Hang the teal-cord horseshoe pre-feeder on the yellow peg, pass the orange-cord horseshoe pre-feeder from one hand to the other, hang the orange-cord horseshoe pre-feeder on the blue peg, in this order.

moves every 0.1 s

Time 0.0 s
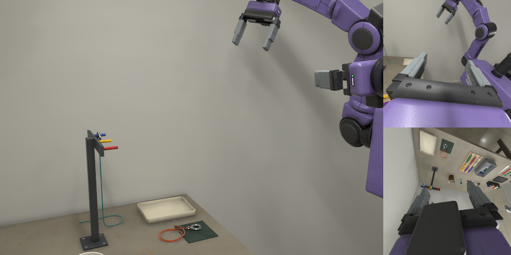C513 R544504536464590476578515439094e616496498 L570516419494507600599488507094e657517360

hold
R499501500
R497505499501498499500
R491512498501495497500e496499504
R485521497502491495500e494498508
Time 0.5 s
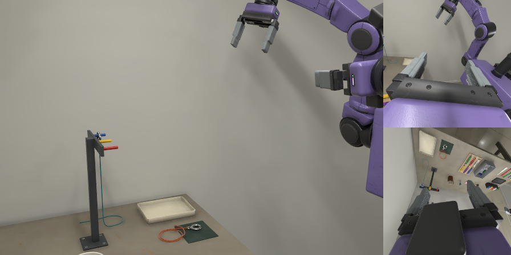C513 R542507535466591476580514442094e616496498 L570516419493507600599488507094e657517360

R479530495503486494500e492498511
R474539492505481493500e488499513
R471546487506476492500e486499515
R469552482507471492500e484499518
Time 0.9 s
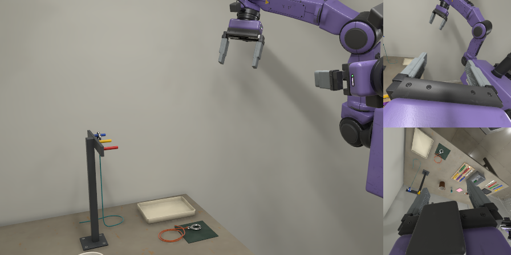C513 R533521532481595475592509463094e612495503 L570516419493507600599488507094e657517360

R468556477507466494500e483500519
R469559471508461496500e482501521
R470559465507456498500e482502522
R472556458507452501500e482502523
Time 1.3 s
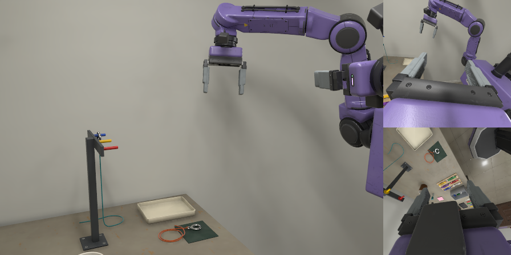C513 R523541522498598478599505510094e605495510 L569516419493507600599488507094e657517360

R474550451506449505500e483503523
R476542445504447510500e485503523
R478533440502446513500e486504523
R480522437501446517500e487504523
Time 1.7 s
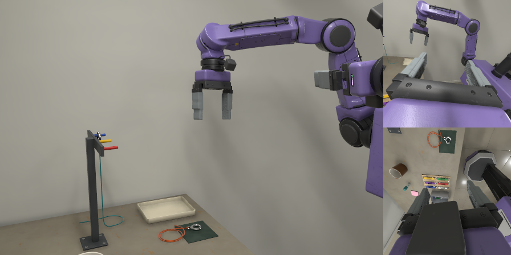C513 R514555503500598483573512567094e599496517 L569516419493507600599488507094e657517360

R483511435499447520500e488505523
R485500435498450522500e490505522
R488491437497454523500e492504521
R491484443496460523500e493504519
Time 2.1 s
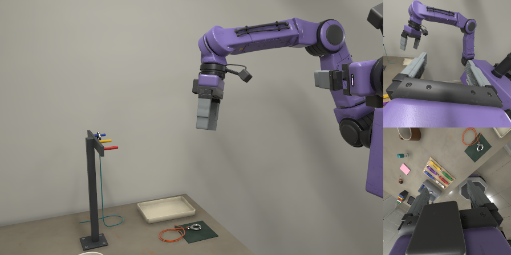C513 R510556481487596477519525595094e595498525 L569516419493507600599488507094e657517360

R494479450496466521500e495504516
R496478458496472519500e496503514
R498480467497479516500e497503511
R499485477497485512500
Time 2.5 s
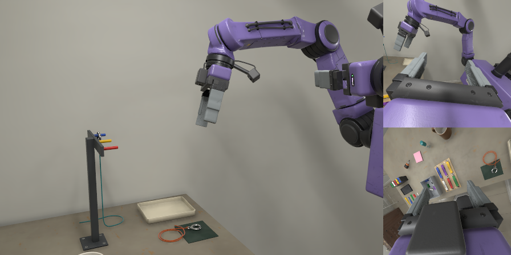C513 R508549467476591467482529594094e593499529 L569516419493507600599488507094e657517360

R500491488
R500495495
hold
hold
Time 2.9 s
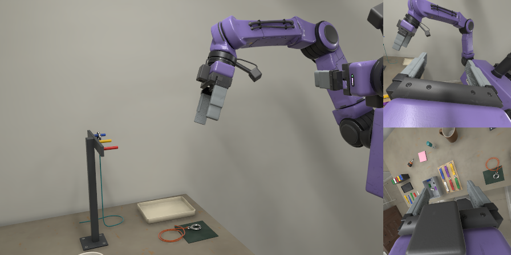C513 R508547465474590464476530592094e593500530 L569516419494507600599488507094e657517360

R500500500500500500500
hold
B502500497
B510500489
B523500475
L496501500 B536499461
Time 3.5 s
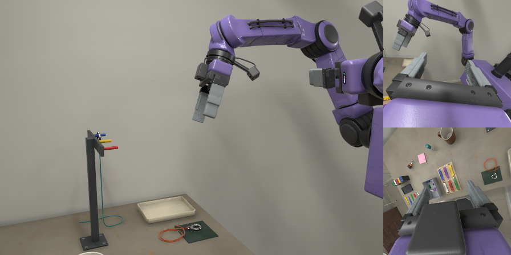C513 R506546468472589465479530593094e591500531 L566515421496507600599488504094e649517359

R494504501 B546498448
R494504502 L493502501 B555497439
B562496433
L500500503 B566496429
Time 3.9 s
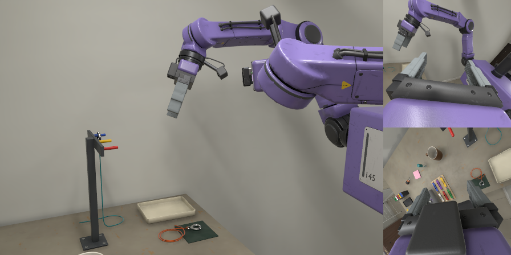C513 R485547489467590470495530595094e581500536 L536516431513507599598488487094e609517356

B567496428
B565496429
B561496433
B555497440
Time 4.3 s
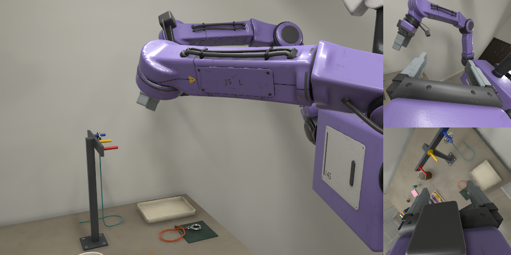C513 R466548517462590478515530594094e570500544 L504516451534507594594487467094e561517362

B546497451
B535498463
L504498498 B522499477
R504497497 B510499492
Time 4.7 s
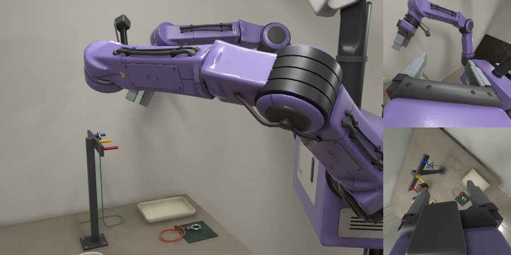C513 R457548536460590482526530592094e565500550 L487516466544507589589487457094e534517370

R503497496
L504498497
hold
R499501501
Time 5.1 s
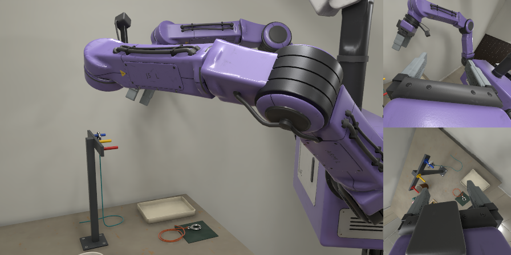C513 R458547535459590482526530592094e564500549 L488516465544507589589488457094e534517370

hold
hold
hold
hold
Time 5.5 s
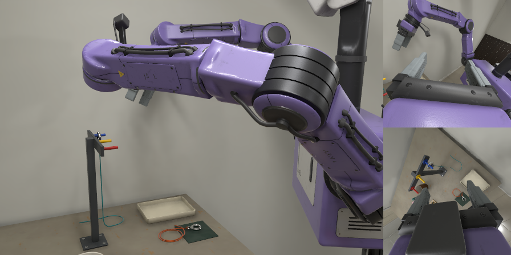C513 R458547535459590482526530592094e564500549 L488516465544507589589488457094e534517370

hold
hold
R498501499501499500466 L499504502499499500466 B500500500
R497502497502497500500 L499510503498497500500
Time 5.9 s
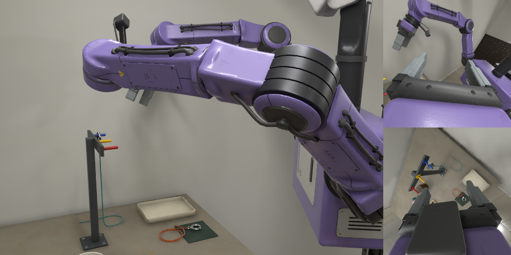C513 R458547535459590482526530592076e564500549 L488516465544507589589487457089e534517370

R494504495503494501500 L499521505496493501500
R491506493505491501500 L498531508494489501500
R488508491506488501500 L497544512492485501500
R486509490507487501500 L495554515490482501500
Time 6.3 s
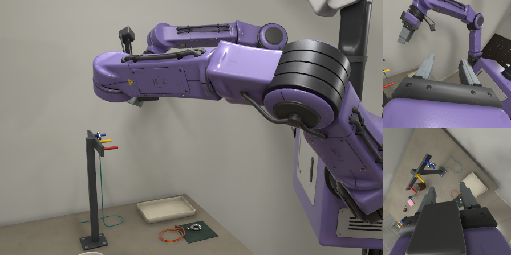C513 R455549533460590483516525595060e561501549 L487526468534513593594486468060e537515369

R485510489507486501500 L494561516489480502500
R485510489507486501500 L494564516488479502500
R485510489507486502500 L495565516488479502500
R485510490507486502500 L495565515487479502500
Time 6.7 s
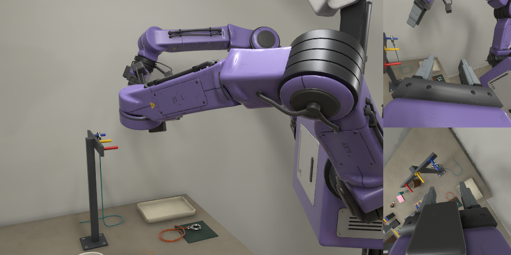C513 R450553529462591484500517599060e554504547 L485547474511525596599485493060e541512368

R485509489508486502500 L494565515487478502500e502491512
R485509489508486501500 L494565515487478502500
R485509489508486501500 L494565515487478502500
R485510489507486501500 L495565514488478501500
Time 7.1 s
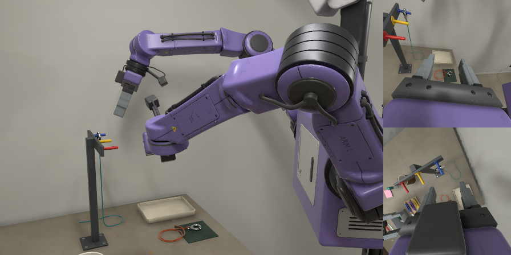C513 R445556525463592487483507598060e548507544 L483569479486539591597488520060e539511372

R485510489507486502500 L495565514488479501500
R486509489507487502500 L496565513487479501500e452569482
R486509490507487502500 L496564511487479501500e451578489
R487508490506488501500 L495562509487478502500
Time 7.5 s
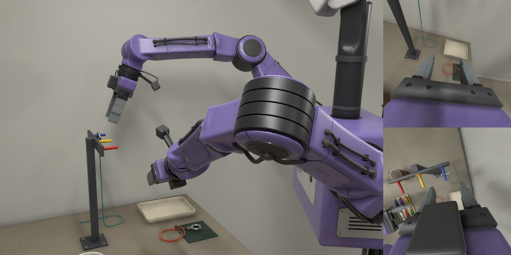C513 R440559522464592489467499594060e543510541 L481592484465552578589494544060e525529368

R490506493505490501500 L494560511489478502500
R493504496503493501500 L496559514489478502500
L500554516490478500500
L505548518490479498500
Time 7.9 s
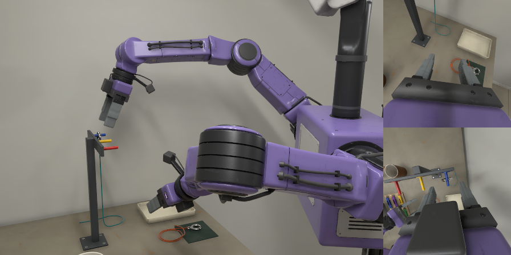C513 R437561519464593489458494590060e540513540 L480613488447561559575503566060e513544379

L510538520491480494500
L516529522492481491500
L522520525493481488500
L526514526494482485500
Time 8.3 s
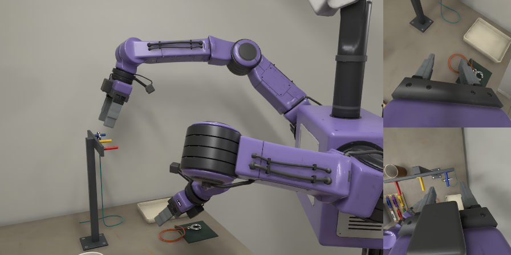C513 R437561519464592489458494590060e540513540 L484624495442571539559504581060e509546399

L528510528494482484500
L529508528495482484500
L530508528495482484500
L530508527495483484500
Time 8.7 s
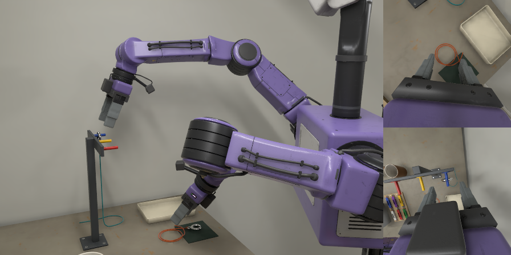C513 R437561519464592489458494590060e540513540 L494628505450584522540500592060e510548416

L529507526495484484500
L527507525495485485500
L524506521496487487500
L519504517497490490500
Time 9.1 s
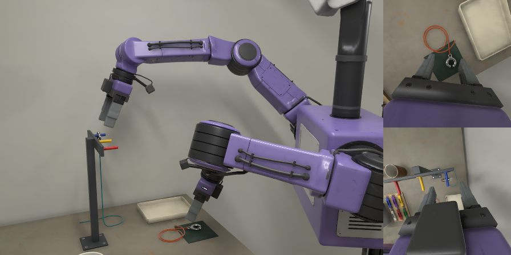C513 R437561520464592489458494590060e540513540 L503630513463593509522499598060e513553430

L513503511498493493500
L507501507499496496500
hold
L501500501
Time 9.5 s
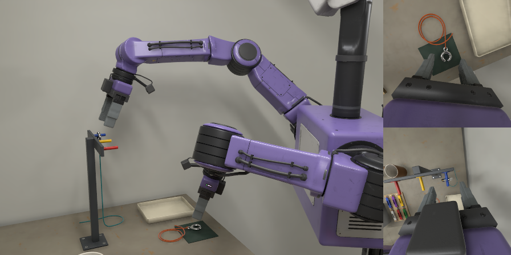C513 R437561520464592489458494590060e540513540 L506631517469595505516500599060e514554434

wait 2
R499503499 L499503500
R497508499 L497508500
R494516498 L495516500
R491522498 L493522500
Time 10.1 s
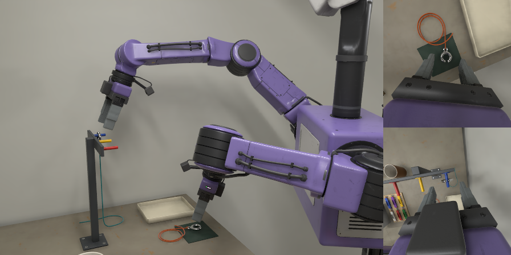C513 R436563519464592489458494590060e539514539 L505633517469595505516500599060e514556434

R489526497 L492525501
R489526497501500499500 L492524501
R492521498 L494518501
R494515498 L497511500
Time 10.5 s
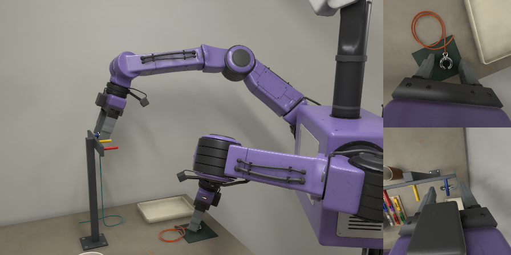C513 R433572518465593490458494590060e535518538 L503641517469595505516500599060e515561435

L499505500
hold
L500500500
R500500501500500501460 L500500500500500500460
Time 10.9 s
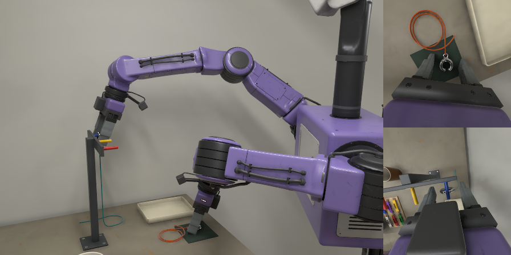C513 R432574518465593490458494590060e534519537 L502643517469595505516500599060e515562435

R500500501500500501460 L500500500500500500460
R500500500500500500460 L500500500500500500460
R501500500500500500466 L500500500500500500490
L500499500500500500490
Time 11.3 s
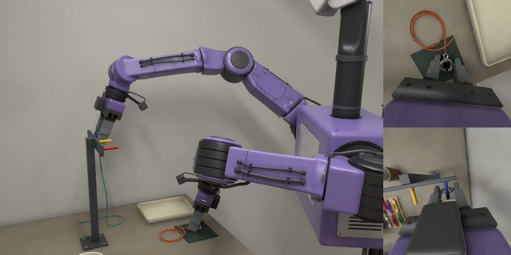C513 R432574518464593490458494590033e534518538 L502643517469595505516500599034e515562436

R501497500 L500493500500500500490
R503494501 L500485500
R509494504 L500476500501499499500
R517496506 L499470499502497498500
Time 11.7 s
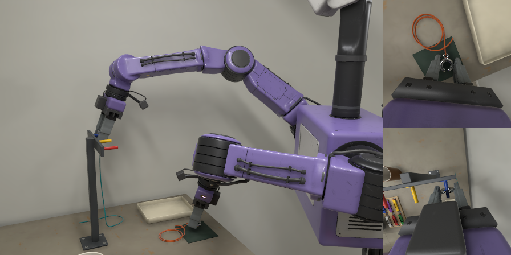C513 R433573519464593490458493590033e535517538 L502639517469595505516500599034e514559435

R522498506 L496469499505493495500
R524499501 L494472499507489493500
R523499487 L492473498509485490500
R521500473 L491473498511483489500
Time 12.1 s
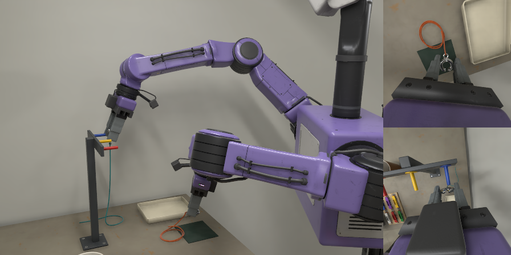C513 R440572519463592490458493590033e542511541 L501629517475596509504492600034e512557430

R520500462500500499500e511488488 L490471497512482489500
R518500460 L490471497512482489500
R514499469 L490472498511483489500
R509499481 L491475499510485489500
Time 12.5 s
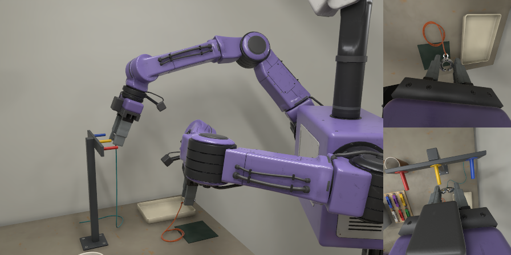C513 R447572507464593490458493590033e546507537 L497619516485597519481479596034e510557422

L493480500508488492500
L495486500506492494500
hold
hold
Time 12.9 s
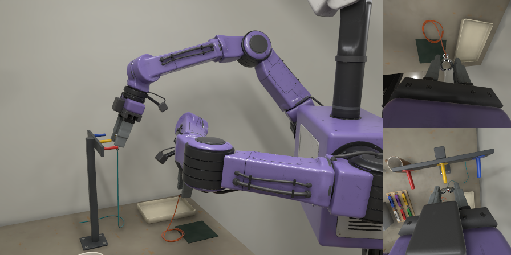C513 R448572505464593490458494590033e546506536 L495613516490596525468473591034e509558418

hold
hold
L500499500500499500500
hold
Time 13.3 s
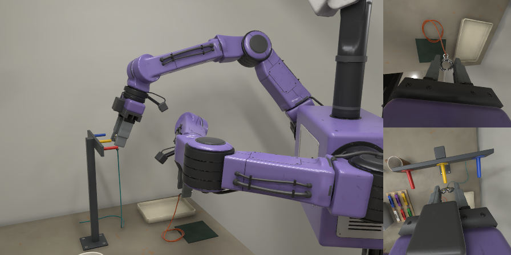C513 R448572505464593490458494590033e546507536 L495613516491596525468473591034e509558418

hold
hold
hold
hold
